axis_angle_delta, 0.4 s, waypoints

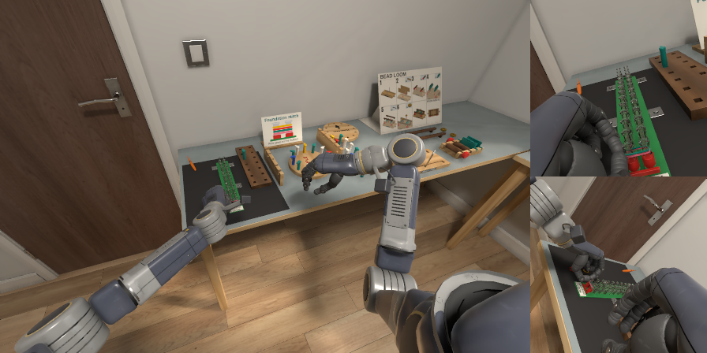R 493 -293 172, 22 27 -94, 60 72 35, 14, tips 15 32 124, 21 62 126, 3 61 125, -13 62 122, -27 64 110. L 660 -74 21, 40 -37 -84, -92 -18 -36, 0, tips 18 -39 106, 20 -49 107, 6 -45 63, -10 -43 56, -22 -42 51. Base. Camera 114 -28 597, 72 -24 -65, -32 -95 0

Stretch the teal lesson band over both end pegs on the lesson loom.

right position: 0.0 0.0 0.0; thumb: 0.0 0.1 0.0; index: 0.0 0.0 0.0; middle: 0.0 0.0 0.0; ring: 0.0 0.0 0.0; little: 0.0 0.0 0.0
left position: 0.2 0.1 0.0; rotation: 0.76 -0.27 0.59 0.1; gripper: 0.5; thumb: -0.1 0.7 0.0; index: -0.2 -1.2 0.1; middle: 0.0 0.1 1.1; ring: 0.0 0.3 0.6; little: 0.1 0.3 0.5
base: 0.0 0.0 0.0
